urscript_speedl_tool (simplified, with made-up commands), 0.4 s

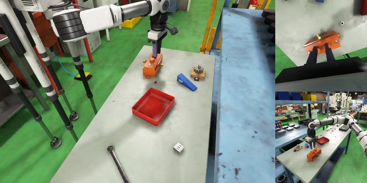R 78 437 732, -1 100 0, -51 -1 -86, 26. Base. Camera 536, -3 69 72, 100 4 0

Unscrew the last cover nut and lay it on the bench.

speedl(in_tool([-0.064, -0.111, 0.000, 0.00, 0.01, 1.71]), a=5)
rq_move(194)
set_base([0.000, 0.000, 0.000])
